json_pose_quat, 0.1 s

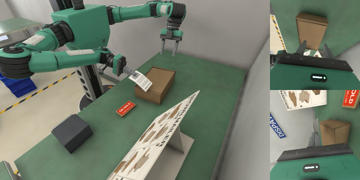R 612 -188 939, 95 4 -31, -31 -1 -95, 0. L 701 30 982, 2 -35 -94, 100 7 0, 60. Base. Camera 970 -648 1339, -46 59 -66, 82 56 -7
{"right": {"position": [0.612, -0.188, 0.939], "rotation": [0.424, -0.581, 0.564, -0.406], "gripper": 0.000}, "left": {"position": [0.701, 0.030, 0.982], "rotation": [0.127, 0.673, 0.719, -0.121], "gripper": 0.060}, "base": [0.000, 0.000, 0.000]}

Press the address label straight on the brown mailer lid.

{"right": {"position": [0.636, -0.140, 0.936], "rotation": [0.429, -0.585, 0.557, -0.405]}}
